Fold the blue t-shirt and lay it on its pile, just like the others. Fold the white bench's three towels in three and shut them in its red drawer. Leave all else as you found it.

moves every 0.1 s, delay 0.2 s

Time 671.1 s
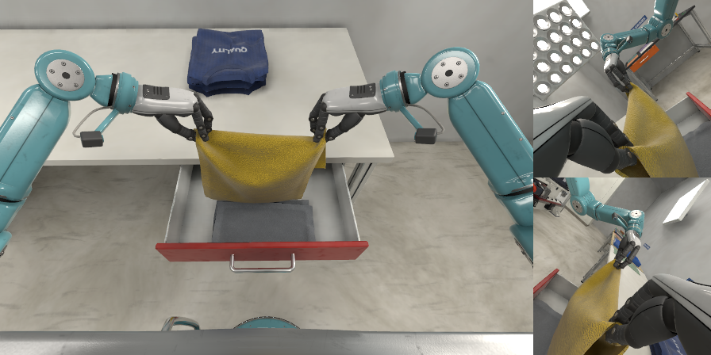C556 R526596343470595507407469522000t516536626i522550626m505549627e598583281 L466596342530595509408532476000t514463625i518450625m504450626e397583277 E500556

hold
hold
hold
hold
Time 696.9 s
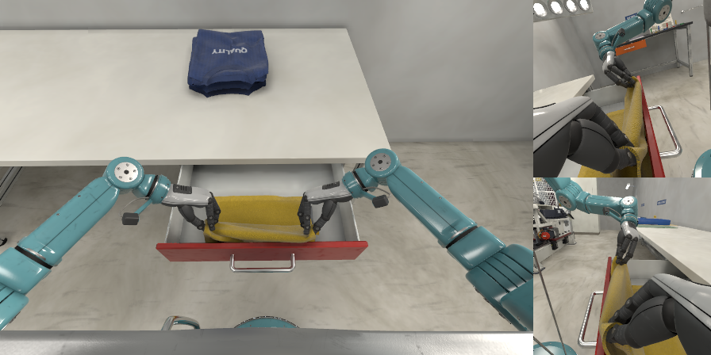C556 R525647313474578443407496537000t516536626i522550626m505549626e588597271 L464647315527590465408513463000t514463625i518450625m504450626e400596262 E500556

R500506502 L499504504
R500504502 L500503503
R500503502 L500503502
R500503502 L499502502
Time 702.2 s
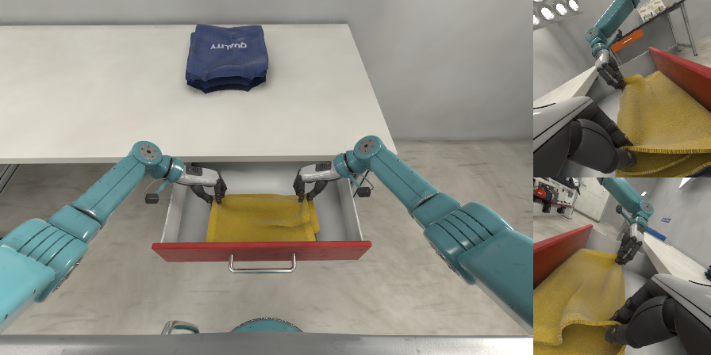C556 R525658342477595480405483527000t516537626i522550626m505549626e574590285 L464658340523596483406518472000t514463625i518450625m504450626e417593279 E500556

R500500500 L500500500
hold
hold
hold
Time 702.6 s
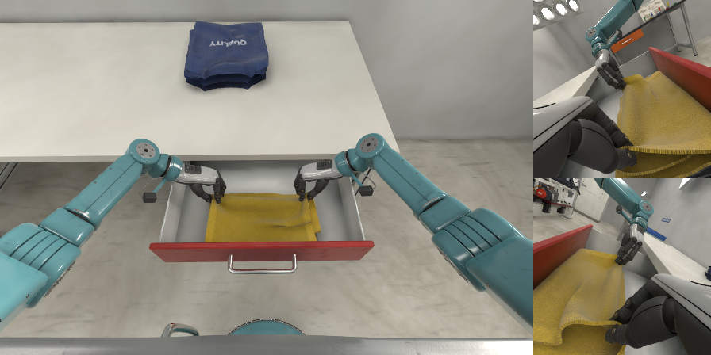C556 R525656341477595480405483527000t516537626i522550626m505549626e577592283 L464656339524596483406518472000t514463625i518450625m504450626e414594278 E500556

R500500501 L500501500501500500500
R500500502502500500500 L500502500
R500501503503500500500 L499503501501500501500
R501502504503500500500 L500503502502500501500
R500502505504500500500 L500504502503500500500
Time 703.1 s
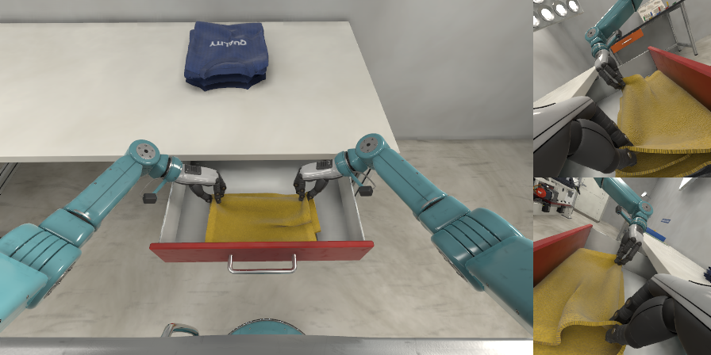C556 R525656342477596482405482527000t516537626i522550626m505549626e577592283 L464657339524596484406518472000t514463625i518450625m504450626e414594278 E500556

R500502507505500500500 L500504502503500500500
R500503507506499500500 L500504503503500500500
R500503507505500500500 L500504504503500500500
R500503506505500500500 L499504503
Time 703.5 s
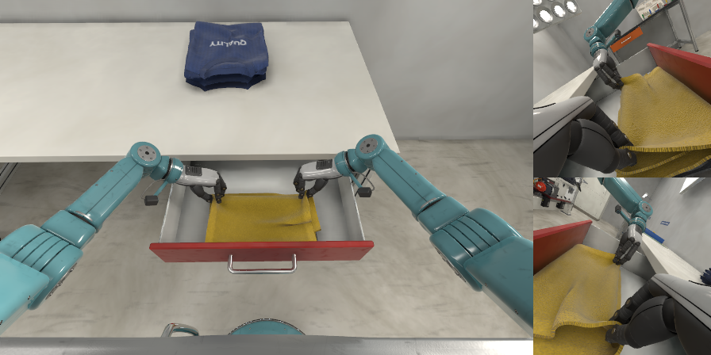C556 R525657345477596487405481525000t516537626i522550626m505549626e576592283 L464658340523597488406519473000t514463625i518450625m504450626e415594277 E500556

R500503505504500500500 L499503503502500500500
R500503503503500500500
R500502503502500500500 L500501501
L500501501501500500500
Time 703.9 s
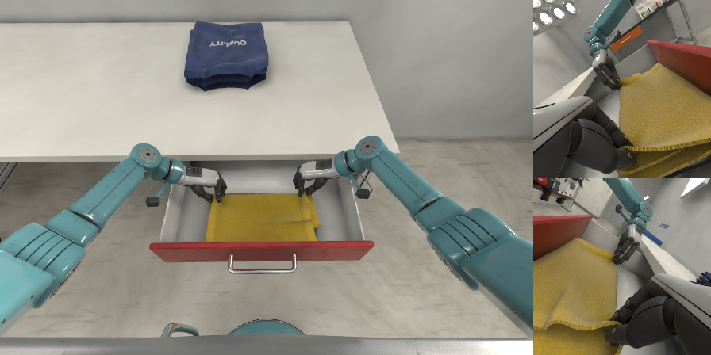C556 R525658347477597494405479524000t516537626i522550626m505549626e575592283 L464660342523597491406520474000t514463625i518450625m504450626e416594278 E500556

hold
hold
hold
R501499499499500500500 L500499499
R501499497498500500500 L500498498499499500500
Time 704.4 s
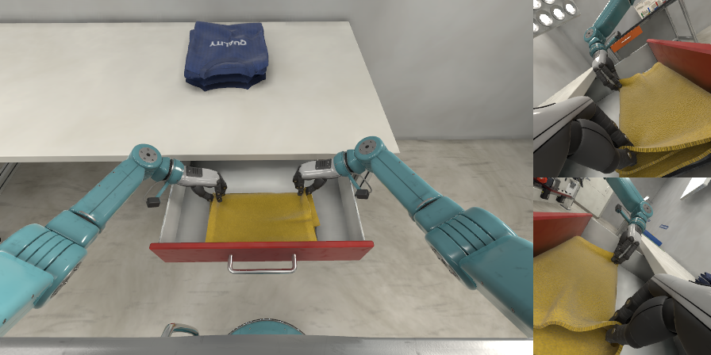C556 R525659348477597495405478524000t516537626i522550626m505549626e574592284 L464660342523597492406521474000t514463625i518450625m504450626e416594278 E500556

R500498496498500500500 L499498498
R500498496497500500500 L499498497498500500500
R500498496496500500500 L500498497498500500500
R500498495496501500500 L500497497
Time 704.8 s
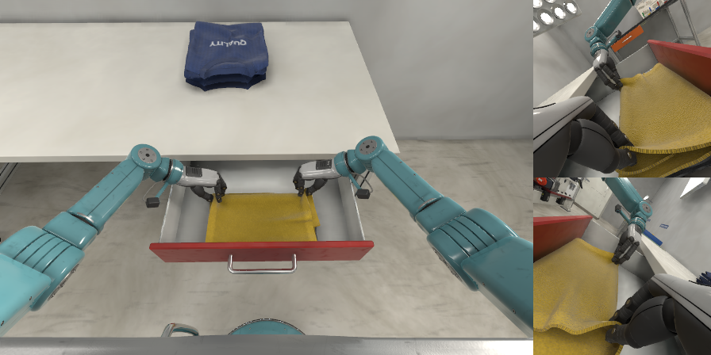C556 R525658346476597492405479524000t516537626i522550626m505549626e575592283 L464659341523597491406520473000t514463625i518450625m504450626e415595277 E500556

R500497493496501500500 L500496495498500500500
R501496491495500500500 L500495494498500500500
R500495491494500500500 L500495493497499500500
R500494490493500500500 L500495493497499499500
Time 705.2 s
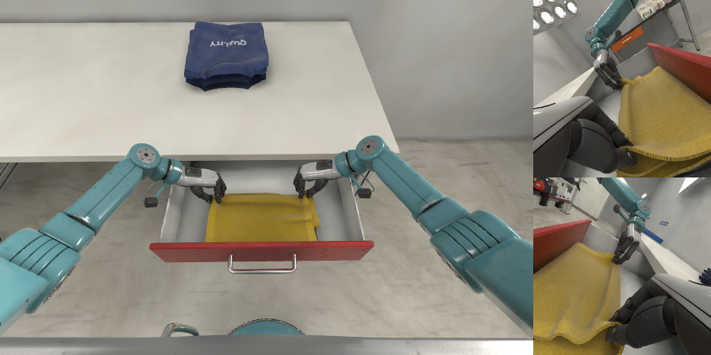C556 R525657344476596487406480526000t516537626i522550626m505549626e576593283 L464658339523597489406520472000t514463625i518450625m504450626e414595276 E500556

R501493489493501501500 L500493492497499499500
R501493487492501501500 L500492491497500500500
R500491486492500500500 L500491489496500500500
R500490485491500500500 L500490488496499499500
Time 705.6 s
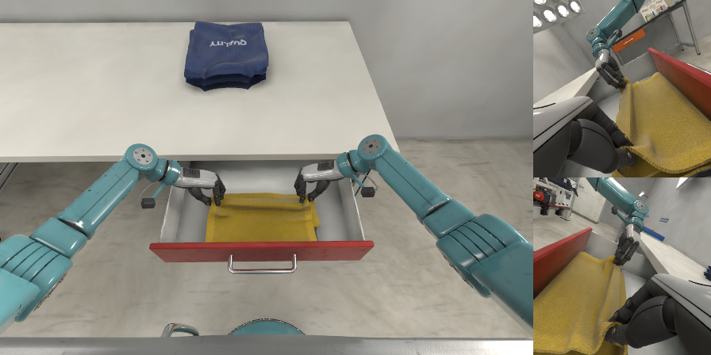C556 R525654338475594476406483529000t516537626i522550626m505549626e579593281 L464655335524596484406519470000t514463625i518450625m504450626e411595273 E500556

R501489484491501500500 L500489487495499499500
R501488482491501501500 L500488486495499500500
R501486482491501501500 L501487485495499500500
R501485482491501500500 L500486484495499499500
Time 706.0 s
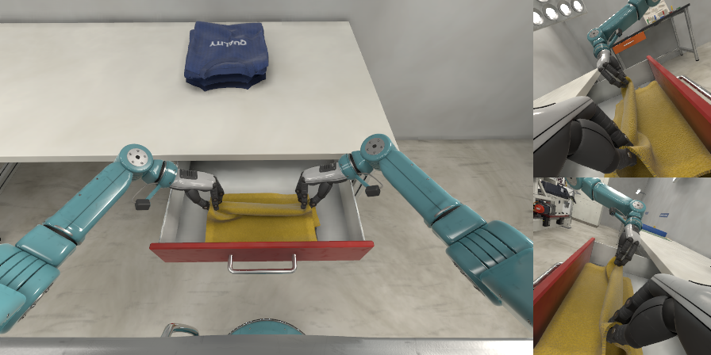C556 R525650332475591466406486532000t516537626i522550626m505549626e582594279 L464651330525595479407518468000t514463625i518450625m504450626e408596271 E500556

R501485482491501500500 L500486484495499499500
R500486482492501500500e513499493 L500486485495499499500
R501487483493501500500 L500488486496499500500
R501487484494500500500 L500488487497500500500
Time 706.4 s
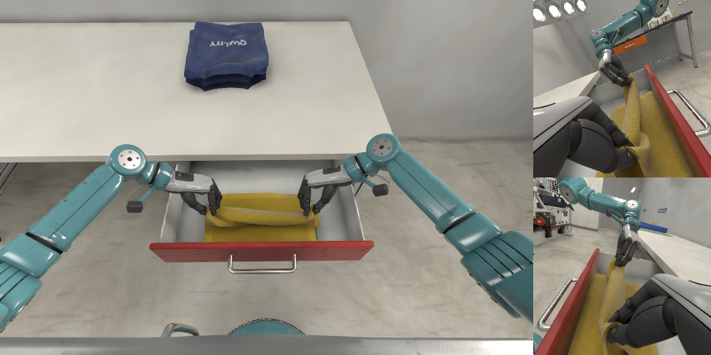C556 R525643324474586455407490535000t516537626i522550626m505549626e587594275 L464645324526593473407516466000t514463625i518450625m504450626e403595267 E500556

R500488485495500500500 L500489488497500500500
R500490486496500500500 L500490489497500500500
R500491487496500500500 L500491491497499500500
R501492489496500500500 L500491492
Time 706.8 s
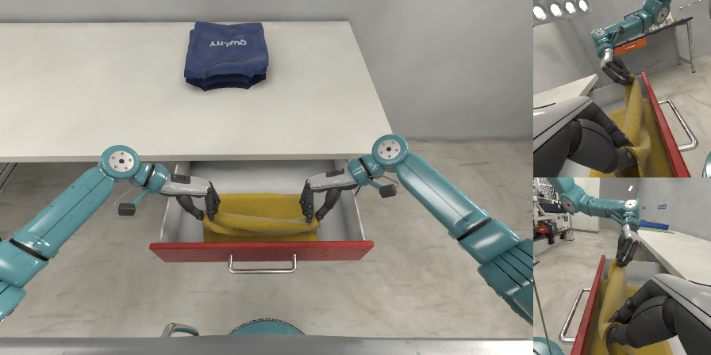C556 R525638317474582449407493536000t516537626i522550626m505549626e592594272 L464639318526591469408514464000t514463625i518450625m504450626e399595263 E500556

R501493491497501500500 L500492493498500500500
R500494492497501500500 L500494494
R500494493498500500500 L500495495499500500500
R500495493498500500500 L500495495499499500500
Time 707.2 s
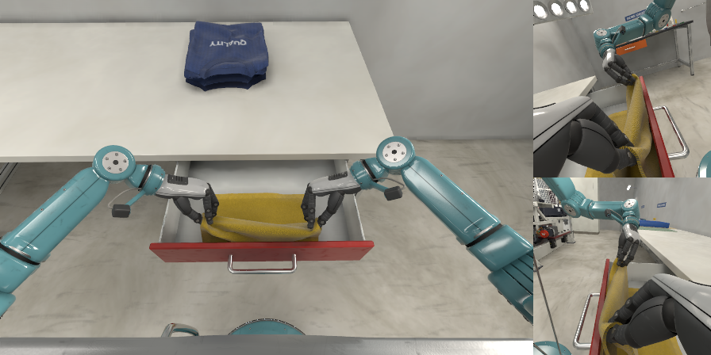C556 R525634311474579445407495537000t516537626i522550626m505549626e595594269 L465636314526590466408513463000t514463625i518450625m504450626e397594261 E500556

R500496494498500500500 L500495496
R500497495 L500496497499500500500
R500499497499500500500 L499499498
R500502499499500500500 L499501498
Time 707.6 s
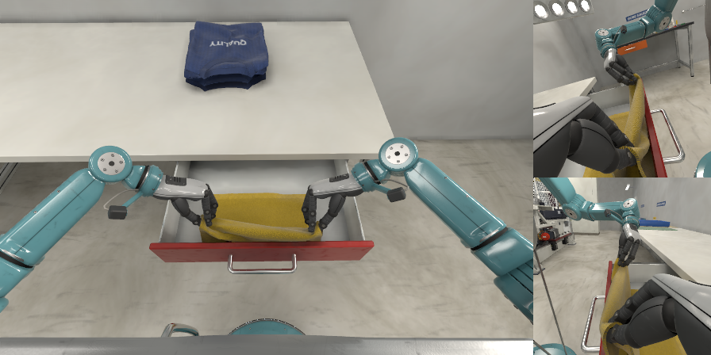C556 R525632309474578443407496537000t516536626i522550626m505549626e596594268 L465634313527590466408513463000t514463625i518450625m504450626e396593260 E500556

R500505499498500500500 L500503498499500500500
R500507499 L500505498
R500508499499500500500 L500506498499500500500
R500507499499500500500 L499505498
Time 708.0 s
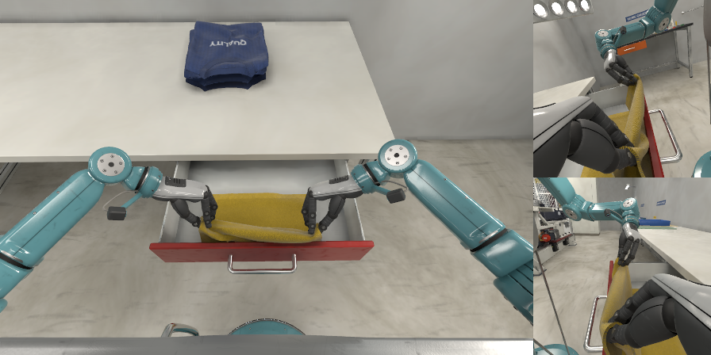C556 R525634308474577441407497538000t516536626i522550626m505549626e595594268 L465635311527590464408512463000t514463625i518450625m504450626e396594260 E500556

R500506499498500499500 L499504499
R500504500
L500501500
hold
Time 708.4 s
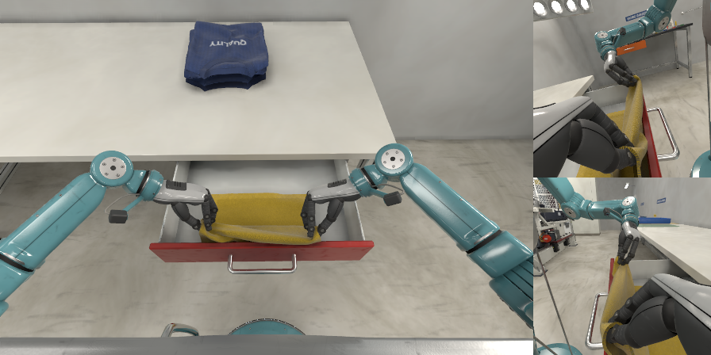C556 R525636308474576440407498538000t516536626i522550626m505549626e595595268 L464637311527589464408512463000t514463625i518450625m504450626e396594259 E500556

hold
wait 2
R500498500 L500498500
R500496499 L500497499
R500493499 L499494499
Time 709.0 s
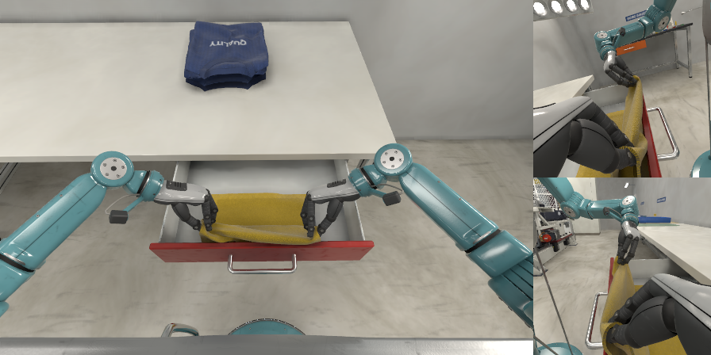C556 R525636308474576440407498538000t516536626i522550626m505549626e594595268 L464637311527589464408512463000t514463625i518450625m504450626e396594259 E500556

R500491499 L499492498
R501489500 L500491498
R501488500 L500490498499500500500
R500489500 L500490498
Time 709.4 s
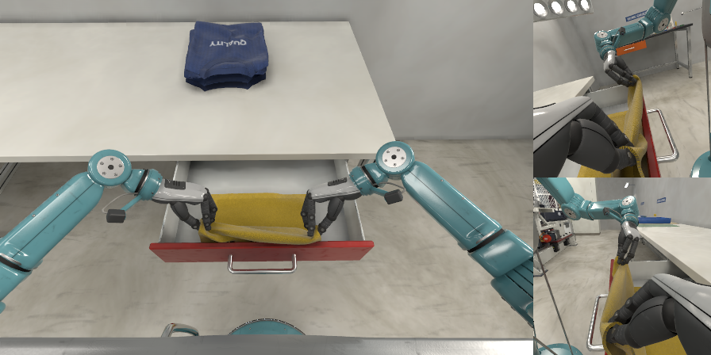C556 R525633308474576440407498538000t516536626i522550626m505549626e596594268 L464634310527589464408512463000t514463625i518450625m504450626e395593259 E500556

R500490499 L500491499
R500492499 L500494499
R500494500 L500495499
hold
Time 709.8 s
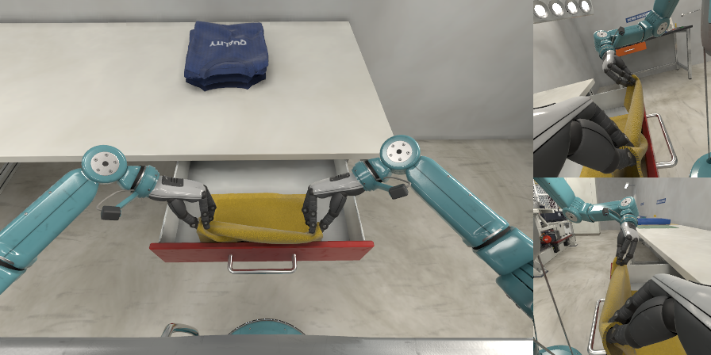C556 R525629307474576440407498538000t516536626i522550626m505549626e596593268 L465630310527589463408512462000t514463625i518450625m504450626e394592259 E500556

hold
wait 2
R500501500 L499501500
R500503500 L499502500
R500505500 L500504500
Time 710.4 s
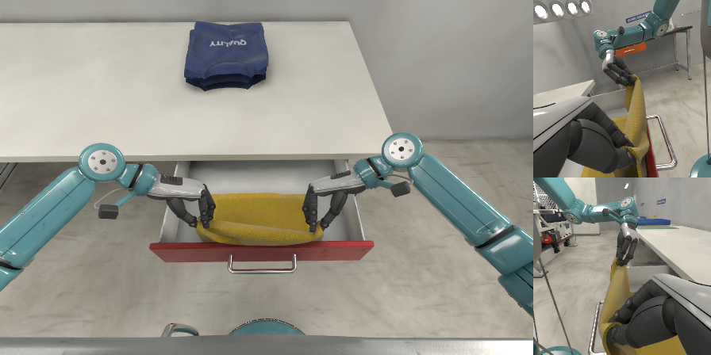C556 R525628307474576440407498538000t516536626i522550626m505549626e597593268 L465629309527589463408512463000t514463625i518450625m504450626e393592259 E500556

R500506500 L500506501
R500508500 L500507501
R500510500 L500507500
R500510501 L499508500
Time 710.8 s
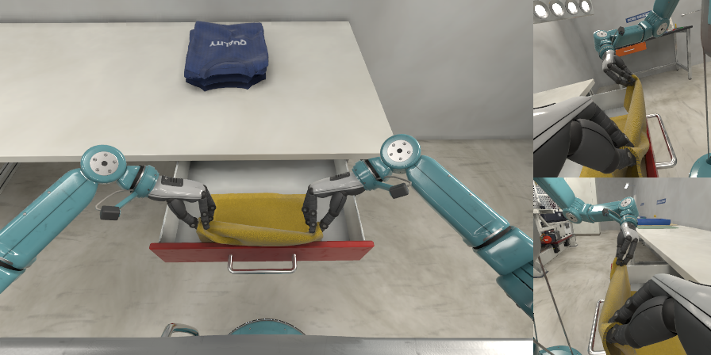C556 R525629307474576440407498538000t516536626i522550626m505549626e596594268 L464631309527589463408512462000t514463625i518450625m504450626e394592259 E500556

R500510501 L499508501
R500509500 L500507501
R500507500 L500506500
R500505501 L499504500
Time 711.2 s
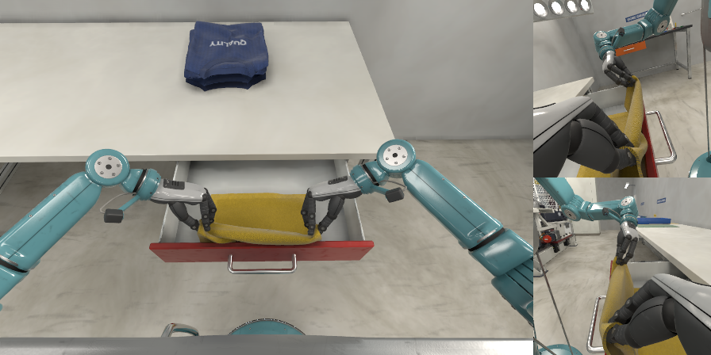C556 R525634308474575440407498538000t516536626i522550626m505549626e595595268 L464634310527589463408512463000t514463625i518450625m504450626e395593259 E500556

R500504501 L499503501
hold
hold
hold
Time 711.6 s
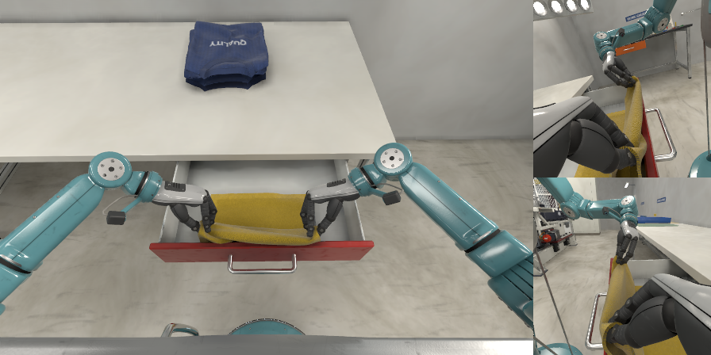C556 R525636308474576440407498538000t516536626i522550626m505549626e594595268 L464636310527589463408512463000t514463625i518450625m504450626e395594259 E500556

hold
R500501501 L500501501
R500502502 L500502501
R500503503 L500503502
R500503503 L500503503
R500503504 L500503503
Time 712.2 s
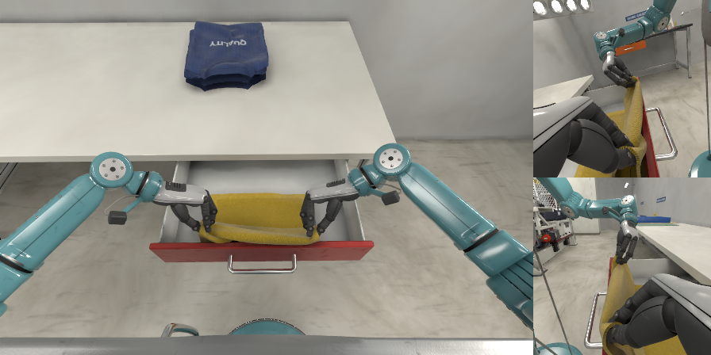C556 R525637308474576440407498538000t516536626i522550626m505549626e594595268 L464637310527589463408512463000t514463625i518450625m504450626e396594259 E500556

R500504504501500500500 L500503503
R500505505 L500504504
R500505506 L499504505
R500505507 L499505505
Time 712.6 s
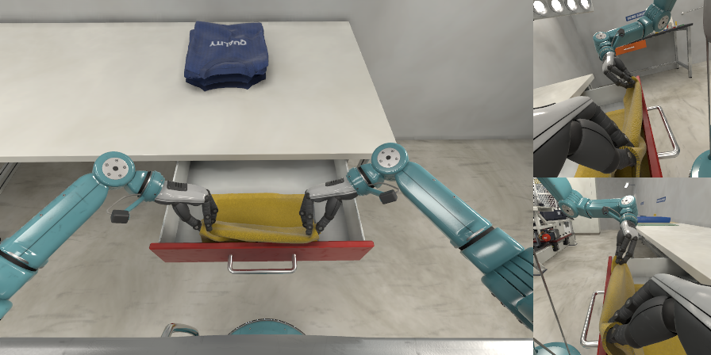C556 R525638310474576440407498538000t516536626i522550626m505549626e592595269 L464638312527589463408512463000t514463625i518450625m504450626e397594260 E500556

R500506507501500500500 L500506506
R500506508 L500506507
R500506509502500500500 L500506508
R500507510502499500500 L500506509501500500500
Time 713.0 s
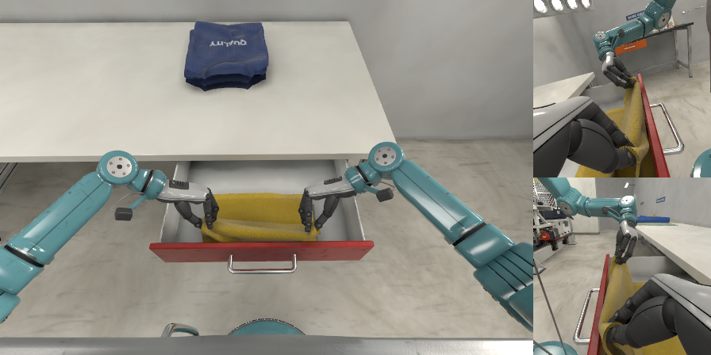C556 R525641313474576441407498537000t516536626i522550626m505549626e590595271 L464641314527589463408512463000t514463625i518450625m504450626e398595261 E500556

R500507511502499501500 L500507509501501500500
R500507512502499501500 L499507510501501500500
R500507513503500500500 L499507512
R500507512503500500500 L500508512501501500500
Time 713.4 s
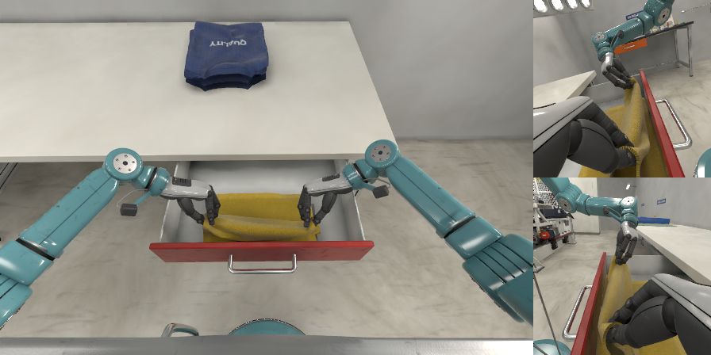C556 R525644318474578443407495536000t516536626i522550626m505549626e586595275 L464644318527589464408513463000t514463625i518450625m504450626e402595265 E500556

R501508512503499500500 L500508512502501500500
R501508513504499500500 L500509512
R500508513504500500500 L500509512502500500500
R500508513504500501500 L500509512
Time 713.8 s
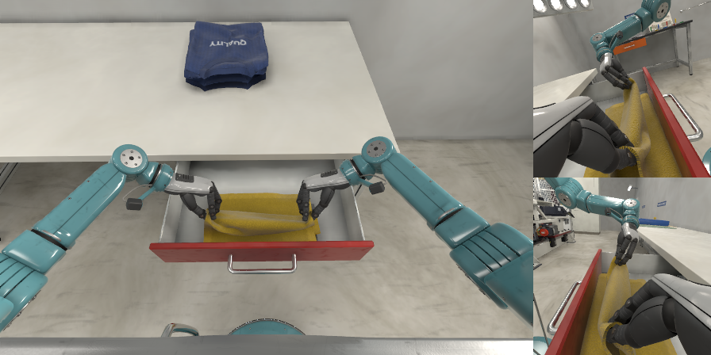C556 R525647323474580446407494535000t516536626i522550626m505549626e583594278 L464647323527590465407514465000t514463625i518450625m504450626e405595268 E500556

R501508512503499500500 L500508511502500500500
R500508512503499500500 L500507511
R500507511504500500500 L500507511501501500500
R500506510504500500500 L500507510502501500500
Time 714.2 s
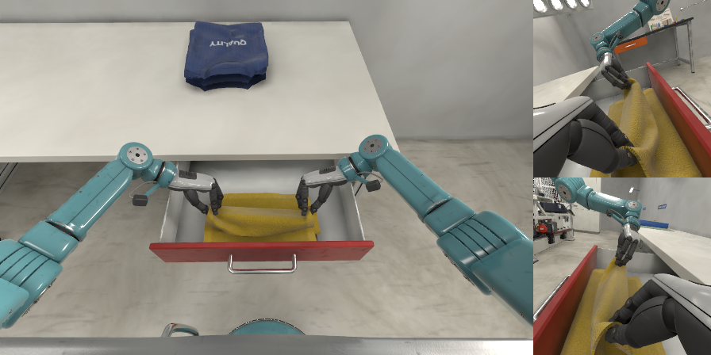C556 R525651328474582449406491534000t516536626i522550626m505549626e579592282 L464650328527590467407515465000t514463625i518450625m504450626e409595272 E500556

R501506509504500500500 L500506508503500500500
R500505509504500500500 L499505508503500501500
R500504509503500500500 L500505508502500501500
R501504508503500500500 L501505507502500500500
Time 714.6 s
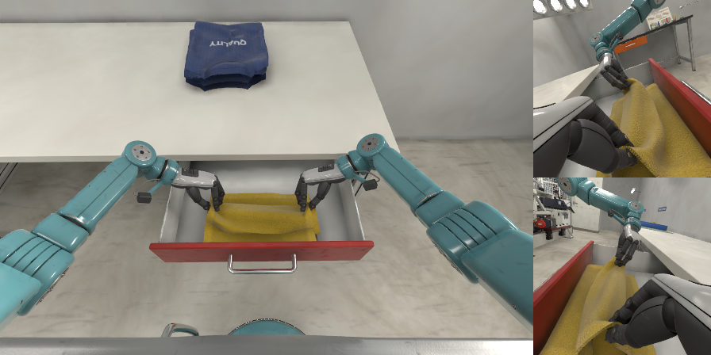C556 R525654333474585454406489534000t516537626i522550626m505549626e575591285 L464653332527591469407516466000t514463625i518450625m504450626e412594276 E500556

R500504507503500500500 L500504506502500500500
R500503506 L499503506
R500503505502500500500 L500503505501500500500
R500502505 L500503504501500500500
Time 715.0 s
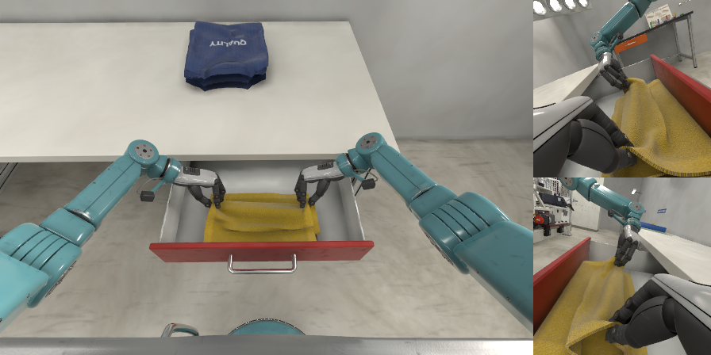C556 R525655336473587458407488533000t516537626i522550626m505549626e572589288 L464655335526592471407516467000t514463625i518450625m504450626e415594278 E500556

R501502504502500500500 L500502504502500500500
R500502504 L500502504
R500502503501500499500 L500502503
hold
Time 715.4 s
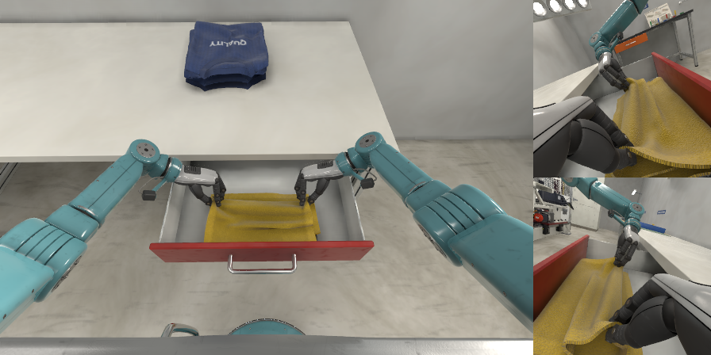C556 R525656338473588460407487533000t516537626i522550626m505549626e568586291 L464657337527593473407517467000t514463625i518450625m504450626e417593280 E500556

hold
L500500500
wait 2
R500501501 L500500501501500500500
R500501502501500501500 L500501501
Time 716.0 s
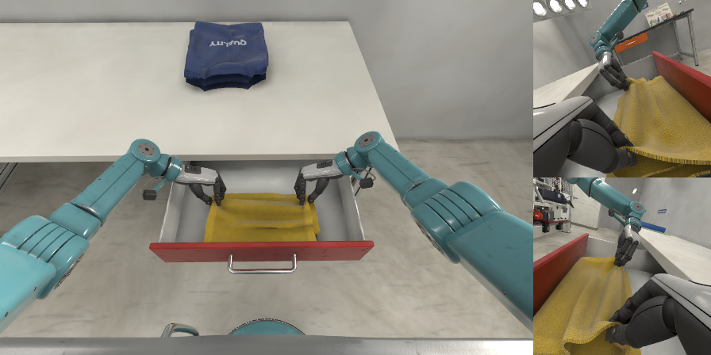C556 R525657339474588460406487533000t516537626i522550626m505549626e568586291 L464657337527593473407517467000t514463625i518450625m504450626e417593280 E500556

R500501502 L500503502501500500500
R500502502502500500500 L500503503501500500500
R500503503 L500503503502500500500
R500503502502500500500 L499503503
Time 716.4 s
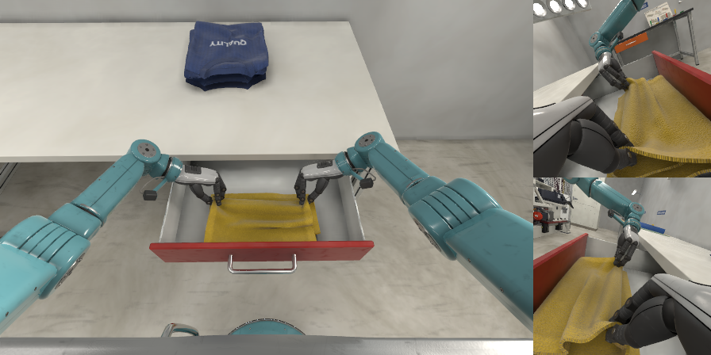C556 R525657339473588461407486533000t516537626i522550626m505549626e567585292 L464658338527593475407518468000t514463625i518450625m504450626e418593281 E500556

R500502502 L499503502501500500500
R501502501 L500502502
hold
hold
